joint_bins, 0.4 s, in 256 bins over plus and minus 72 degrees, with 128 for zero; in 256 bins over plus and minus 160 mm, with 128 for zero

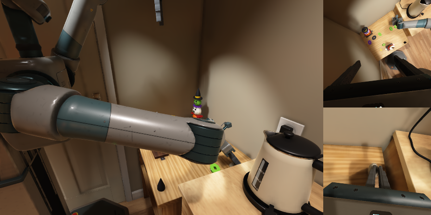R joints 76 28 -104 75 -140 67 83, 816 -278 26, 54 -32 -78, -32 -93 17, 10. L joints 152 -16 147 48 33 109 140, 612 179 713, 6 -3 -100, -48 -88 0, 128. Torso joints 712. Base. Camera 253 -659 577, 36 85 -38, 92 -40 -3

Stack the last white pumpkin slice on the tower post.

133 118 131 135 133 143 133 19 128 128 128 129 128 128 128 255 129 128 128 128
